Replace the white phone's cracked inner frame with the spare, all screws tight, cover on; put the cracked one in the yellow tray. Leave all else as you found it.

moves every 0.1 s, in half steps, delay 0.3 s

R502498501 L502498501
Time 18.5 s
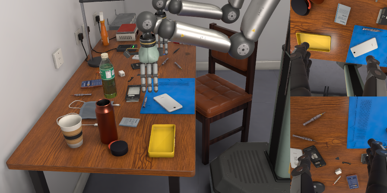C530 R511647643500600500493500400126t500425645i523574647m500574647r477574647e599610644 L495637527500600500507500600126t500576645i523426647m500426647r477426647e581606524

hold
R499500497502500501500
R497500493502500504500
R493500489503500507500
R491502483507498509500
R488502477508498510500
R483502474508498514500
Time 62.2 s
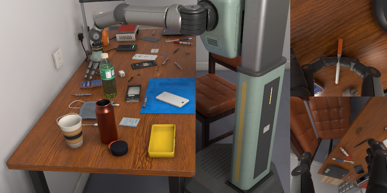C530 R582635722489598514412497452126t500425645i523574647m500574647r477574647e662558711 L420688662499600499560501580002t500511630i523399630m500491631r477394626e469591610

L502484497i500503502m500509495r500506505
L502484497t500496497i500503502m500507496r500506505
L501484498t500496498i500502501m500506497r500506505
L501482498r500506505
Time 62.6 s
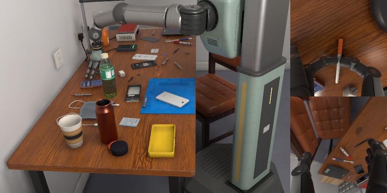C530 R582635722489599514412497452126t500425645i523574647m500574647r477574647e662558711 L420687662500600500560501580002t500511629i523406636m500492630r477401632e468589608

L502484497i500498499r500506504
L502490497r500503502
L502496497
Lr500503502
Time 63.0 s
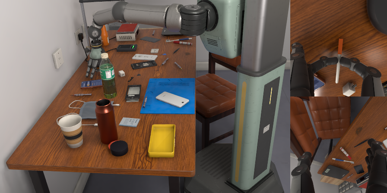C530 R582635722489599514412497452126t500425645i523574647m500574647r477574647e662558711 L420683662500600500560500580002t500511629i523413641m500492631r477407638e467587608

hold
L505496499500496500500t500495497m500508496r500502501
L520484502500476500500t500492495i500498498m500513492
L535470504502456501500t500489493i500499499m500517489
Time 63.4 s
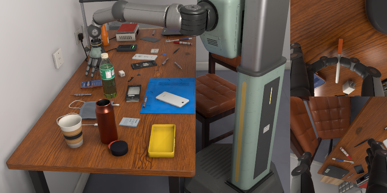C530 R582635722489599514412497452126t500425645i523574647m500574647r477574647e662558711 L420683662500600500560500580002t500511629i523410640m500492631r477412640e467587608

L541464506502446501500t500489492m500517488r500503501
L539464505500446500500t500488491m500519487
L540466507500446500500t500487491i500496497
L542466508500444500500i500495497m500520486r500502501e500478496
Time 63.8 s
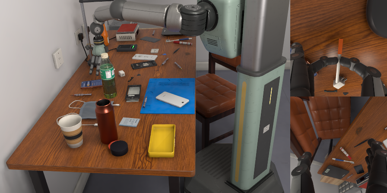C530 R582635722489599514412497452126t500425645i523574647m500574647r477574647e662558711 L427677664500600500532500595002t500511630i523413641m500492631r477414641e465583603

L540466507500444500500t500486490i500494496r500499500e504468500
L540468507500444500500m500521485e504474500
L543480507501442498500t500485489i500496497m500522484r500498499e503484502
L544492508501440498500m500522483e502494504
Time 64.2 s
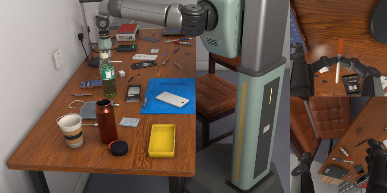C530 R582635722489599514412497452126t500425645i523574647m500574647r477574647e662558711 L434671666499600500495500600002t500511630i523411640m500492631r477416642e464578600

L544498508500438500500m500523483e505492508
L544500508500438500500t500484488m500523482e505496508
L545498510501438498500e505496508
L545498510501438498500t500483487m500525481r500501500e505496508
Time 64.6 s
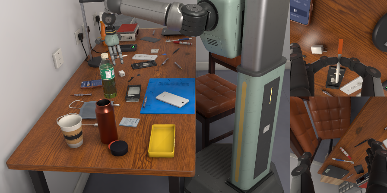C530 R582635722489599514412497452126t500425645i523574647m500574647r477574647e662558711 L445668668499600500447500585002t500511630i523410639m500492631r477414641e465575600

L546498509500438500500e506498510
L546500509500438500500t500482486m500526479e507496511
L545500510502438501500e506498510
L543498509502438501500t500481485i500498499m500527477r500501501e508494514
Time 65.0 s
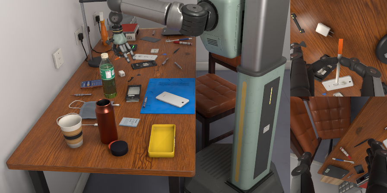C530 R582635722489599514412497452126t500425645i523574647m500574647r477574647e662558711 L453668670500600500418500557002t500511630i523410639m500492631r477415641e465574600

L544498508501438498500e508496514
L544498508501438498500e506504513
L546498509500438500500t500480484m500528476r500502501e510496518
L544498508500438500500i500501500m500529475e510496518
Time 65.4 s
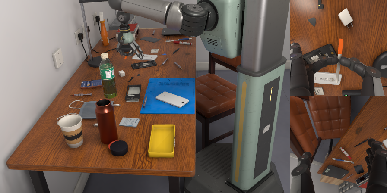C530 R582635722489599514412497452126t500425645i523574647m500574647r477574647e662558711 L463668672500600500401500514002t500511630i523409639m500492631r477415642e466572602

L543498509501438498500e509502517
L544500508501438498500t500479482i500503502m500530473r500502501e510498515
L544498508500438500500i500506503e512498519
L545498510502438501500e511504521
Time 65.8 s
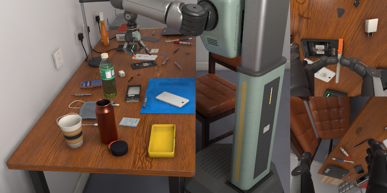C530 R582635722489599514412497452126t500425645i523574647m500574647r477574647e662558711 L473668675500600500405500468001t500511630i523410639m500492631r477417643e468572605

L542504508502440501500t500478481i500504502m500531471r500502501e513502522
L540512507501442498500i500505503e513504522
L540514507501444498500t500477480i500505503m500532470r500502501e509514520
L540512507501444498500e509516520
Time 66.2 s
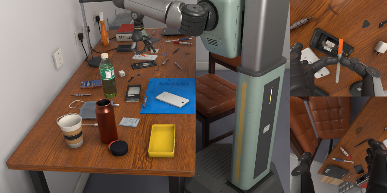C530 R582635722489599514412497452126t500425645i523574647m500574647r477574647e662558711 L483669677499600500434499425001t500511630i523416642m500492631r477419644e470571608

L538512506500446500500t500476478m500532469r500502501e515506523
L538512506500444500500e515506523
L540512507502444501500e513514522
L536512505503448499500e511520521
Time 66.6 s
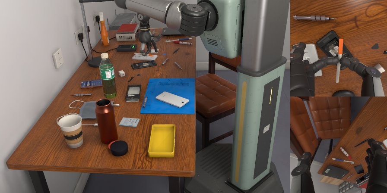C530 R582635722489599514412497452126t500425645i523574647m500574647r477574647e662558711 L492672679500600499469499405001t500511631i523420645m500493631r477421645e473573613

L522508502501468498500e506516513
hold
Lt500477479i500501500m500531472r500502501
Lt500480483i500503501m500527478r500504502
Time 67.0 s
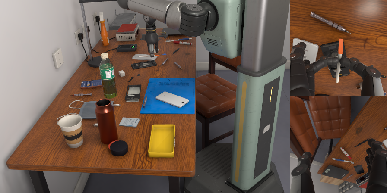C530 R582635722489598514412497452126t500425645i523574647m500574647r477574647e662558711 L498675681500600500499500400001t500511631i523420645m500493631r477421645e475576616

Lt500483486i500505502m500523483r500506502
Lt500486489i500505502m500518488
Lt500487490i500503501m500517489r500501500
L497498498i500500499r500498499
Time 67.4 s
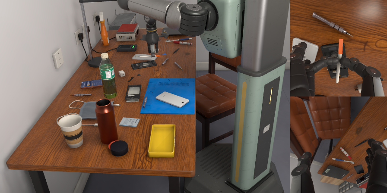C530 R582635722489599514412497452126t500425645i523574647m500574647r477574647e662558711 L498675681500600500499500400001t500511631i523423646m500493631r477425646e475576616

hold
Li500497499m500517488r500497499
hold
hold
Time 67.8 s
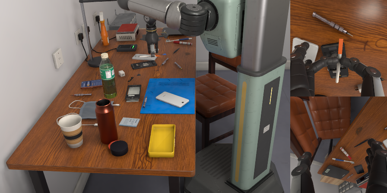C530 R582635722489599514412497452126t500425645i523574647m500574647r477574647e662558711 L498675681500600500499500400001t500511630i523425646m500492631r477426646e474576616

Li500488494r500488494
Li500478487r500478487
Li500478486r500478486
Li500484488r500483487
hold
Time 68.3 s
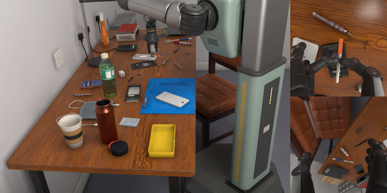C530 R582635722489599514412497452126t500425645i523574647m500574647r477574647e662558711 L498675681500600500499500400001t500511630i523407637m500492631r477409638e474576616

hold
hold
hold
hold
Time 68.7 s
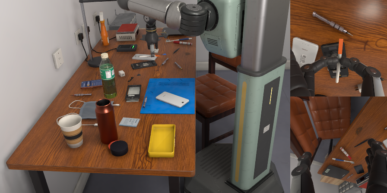C530 R582635722489599514412497452126t500425645i523574647m500574647r477574647e662558711 L498675681500600500499500400001t500511630i523397628m500492631r477397628e474576616

B499500502
B497498510
B494496520
B490495531
B487494541
B484492551
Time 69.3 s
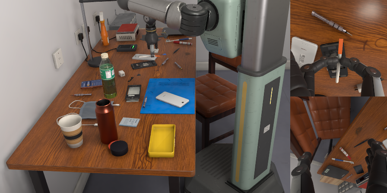C530 R580635721489599513414497450126t500425645i523574647m500574647r477574647e660558712 L496675677500600500502500400001t500511630i523396628m500492631r477396628e475576611

L500498496 B482490559
B480489565
B478488570
B476487576
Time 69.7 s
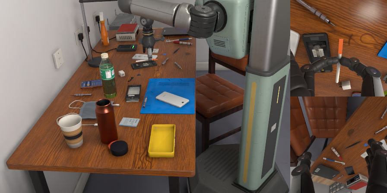C530 R569635715487599512421497439126t500425645i523574647m500574647r477574647e647558717 L491675661500600500514500401001t500511630i523396628m500492631r477396628e479576590

B476486578
B476486580
L501500498499500502500 B476486579
B477487576
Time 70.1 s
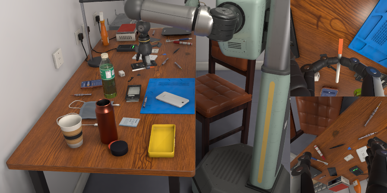C530 R552635702485599509436497424126t500425645i523574647m500574647r477574647e628558720 L488675632500600500536500407001t500511630i523396628m500492631r477396628e492576559

B477487574
B479488568
B481489562
B483491555
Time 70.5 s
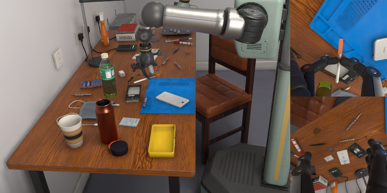C530 R536635683484599505456497410126t500425645i523574647m500574647r477574647e606558720 L491675600500600499557500418001t500511630i523396628m500492631r477396628e512576531

L500498500 B485493547
B488494538
B491495528
B495497517
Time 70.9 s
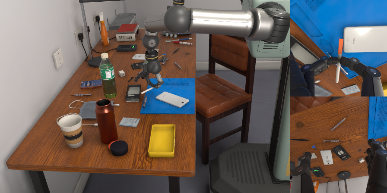C530 R528635667483599502472497404126t500425645i523574647m500574647r477574647e591558716 L499675578500600499571500429001t500511630i523396628m500492631r477396628e530576514

hold
hold
hold
hold
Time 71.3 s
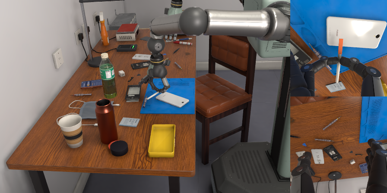C530 R526635660483598501480497402126t500425645i523574647m500574647r477574647e586558714 L503675569500600499576500435001t500511630i523396628m500492631r477396628e537576510

hold
hold
Ri500506498r500506498
Ri500516492r500516492
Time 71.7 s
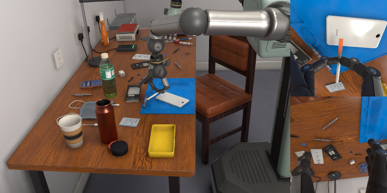C530 R526635661483599501479497402126t500425645i523574647m500574647r477574647e586558714 L502675569500600499576500434001t500511630i523396628m500492631r477396628e537576510

Ri500516492r500516492
Ri500522486r500522486
hold
Ri500509493r500509493
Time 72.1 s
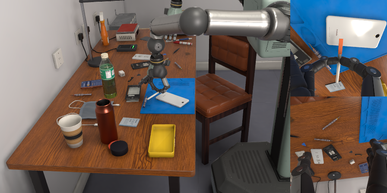C530 R526635661483599501479497402126t500425645i523586641m500574647r477586641e586558714 L502675569500600499576500434001t500511630i523396628m500492631r477396628e537576510

Ri500504496r500504496
hold
R502502492501496503500t500502500m500498500 L501500498
R506514466501484510500t500506500m500495500e495490492 L498500496499500502500
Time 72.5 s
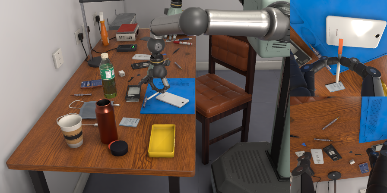C530 R526635661483599501479497402126t500424645i523600631m500574647r477600631e586558714 L503675569500600499576500434001t500511630i523396628m500492631r477396628e537576510

R509528442501472514500t500509500m500492500e489486487 L493502496496500502500e499490513
R510532432501466517500t500510500m500490500e482496487 L490502494495500504500e498484520
R508534432499466518500t500510500m500490500 L490502494495500504500e500486516
R508534432498466520500t500508500m500490500e473524495 L491502495497500505500
